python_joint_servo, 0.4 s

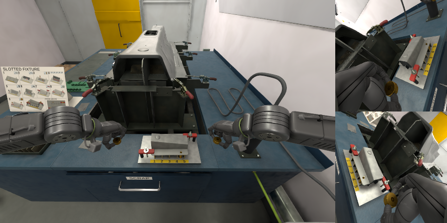R joints 114 70 -115 136 69 -53 44, 427 -184 937, 0 0 -100, 87 50 0, 13, tips 14 21 91, 15 56 92, 6 37 53, -8 36 47, -18 35 42. L joints 111 71 -112 137 68 -54 43, 424 186 937, 0 0 -100, -87 50 0, 13, tips 14 -21 91, 14 -55 92, 5 -38 52, -9 -36 47, -18 -35 43. Torso joints 648. Base. Head 0 40. Camera 138 0 1328, 76 0 -65, 0 -100 0
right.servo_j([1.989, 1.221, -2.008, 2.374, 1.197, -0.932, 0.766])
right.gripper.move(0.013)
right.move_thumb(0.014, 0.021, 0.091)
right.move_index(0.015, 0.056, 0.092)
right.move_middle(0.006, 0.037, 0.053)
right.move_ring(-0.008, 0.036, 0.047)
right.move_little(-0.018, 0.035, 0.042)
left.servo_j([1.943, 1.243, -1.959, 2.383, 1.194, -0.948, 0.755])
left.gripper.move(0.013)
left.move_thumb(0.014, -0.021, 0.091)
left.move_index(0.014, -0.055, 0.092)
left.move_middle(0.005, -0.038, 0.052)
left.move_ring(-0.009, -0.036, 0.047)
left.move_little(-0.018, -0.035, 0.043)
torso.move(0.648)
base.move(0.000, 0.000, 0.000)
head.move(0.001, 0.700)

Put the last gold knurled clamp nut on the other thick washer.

right.gripper.move(0.000)
right.move_thumb(0.014, 0.024, 0.089)
right.move_index(0.015, 0.050, 0.089)
left.servo_j([1.850, 1.039, -1.942, 2.387, 0.937, -1.124, 1.260])
left.gripper.move(0.000)
left.move_thumb(0.014, -0.025, 0.090)
left.move_index(0.015, -0.050, 0.089)
head.move(0.003, 0.699)
